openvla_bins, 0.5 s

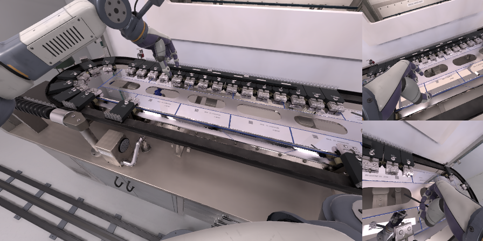R 665 3 479, 0 66 75, 82 -43 38, 0, tips 18 37 106, 19 52 108, 7 44 63, -10 43 56, -22 41 51. L -28 -177 465, 40 71 58, -32 70 -64, 37, tips 15 -11 125, 15 -82 126, 6 -44 74, -10 -40 66, -21 -39 60. Base. Camera 460, 0 -68 -73

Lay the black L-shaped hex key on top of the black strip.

67 65 162 133 110 110 1 127 127 129 128 128 128 128 128 128 128 128 128 128 129 128 128 128 128 128 128 128 98 128 128 128 128 128 128 128 128 128 128 128 128 128 128 128 128 128 128
